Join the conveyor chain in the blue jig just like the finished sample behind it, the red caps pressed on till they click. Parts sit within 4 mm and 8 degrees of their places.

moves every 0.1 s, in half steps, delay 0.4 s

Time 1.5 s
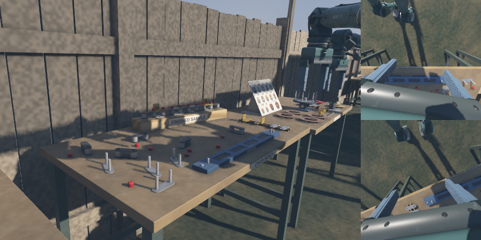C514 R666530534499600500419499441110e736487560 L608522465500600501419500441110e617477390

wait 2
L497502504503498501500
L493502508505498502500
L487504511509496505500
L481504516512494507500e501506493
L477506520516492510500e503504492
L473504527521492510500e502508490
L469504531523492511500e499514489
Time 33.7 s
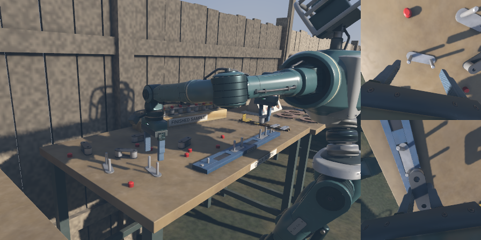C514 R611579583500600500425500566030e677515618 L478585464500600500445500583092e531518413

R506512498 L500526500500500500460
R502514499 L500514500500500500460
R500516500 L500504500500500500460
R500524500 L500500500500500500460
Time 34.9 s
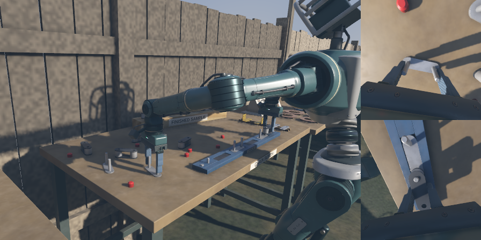C514 R617592579500600500426500567030e679520618 L478597464500600500444500583072e530521415

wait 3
R500502500500500500516 L501472502
L509444508500502500500
L535430525501512502500
L562434544500522500500
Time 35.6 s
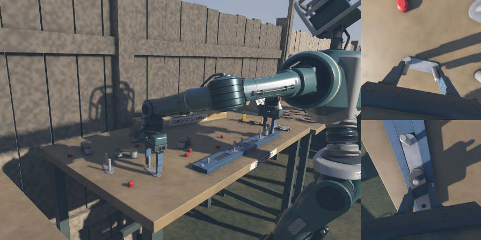C514 R617594579500600500425500567030e679521618 L478597464500600500444500583072e530521415

R500498500 L581454560500530500500
R500490500 L593482568500532500500
R500470500 L600494572500534500500
R500452506 L600496572500536497500e484498524
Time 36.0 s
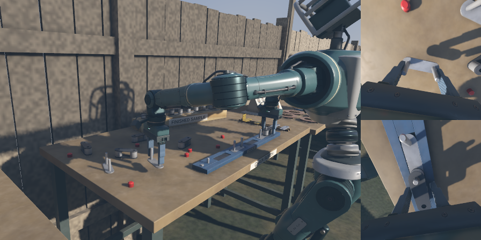C514 R616594579500600500425500567046e679521618 L481588467500600500447500585072e532519413

R495450531 L600494572500536497500e479496534
R490458562500500500479 L600494572500534500500
R485474593 L600496572500534500500
R482488614e517486498 L599496571502534499500
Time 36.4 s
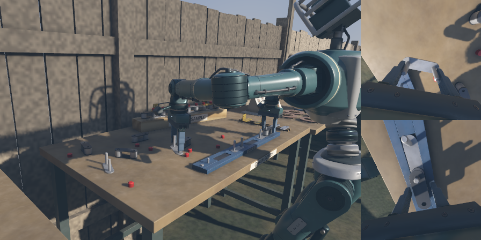C514 R617591579500600500425500567046e680520618 L501582481499600500469500595072e531518413

R480496621 L597494572502534499500
R480498621 L599494571502534499500
R481500622 L599494571500536497500e479502601
R483500621 L599496571499536498500
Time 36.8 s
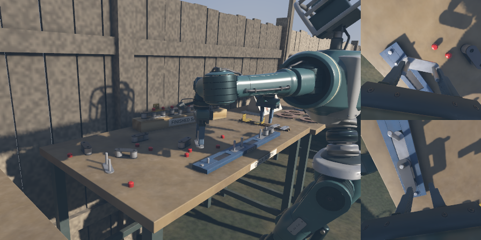C514 R615582592500600500425500567032e685516617 L523581497499600500496500600072e526519423

R482500619 L597494572500534500500
R480500621503500500500 L600494572502534499500
R480502621 L599494571502534499500
R482506614e435500504 L596498571502534499500
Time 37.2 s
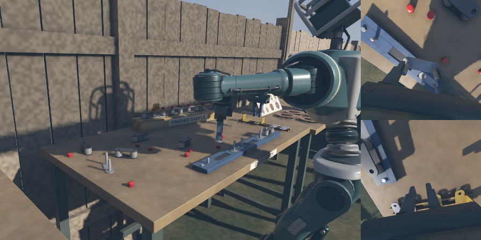C514 R610581622500600499425501567025e683515617 L547579515500600500526500597072e520520449

R484512591 L593510570502534499500
R488514566 L586526563502530499500
R495512534 L559540541502520499500
R497504508503498500500 L531548521502510499500
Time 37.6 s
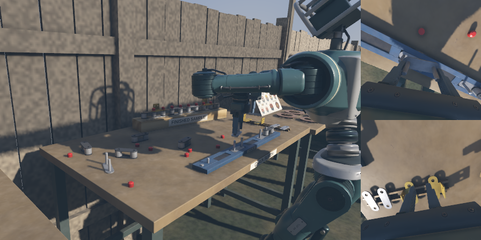C514 R606581648500600499426501567025e672516618 L569579531500600499550501587072e523522476

L511532506
L501512502
hold
hold
